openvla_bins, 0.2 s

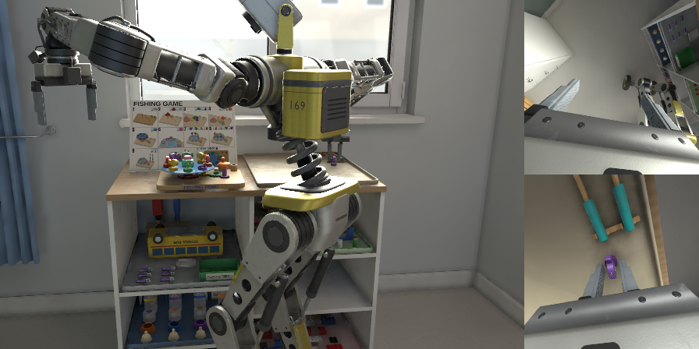R 297 -67 1916, -1 97 25, 100 1 -1, 27. L -445 -131 1066, -1 97 24, 63 -18 76, 110. Base. Camera 1197, 1 -97 -24

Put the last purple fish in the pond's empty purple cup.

128 128 129 128 128 128 0 128 128 128 128 128 128 255 128 128 128
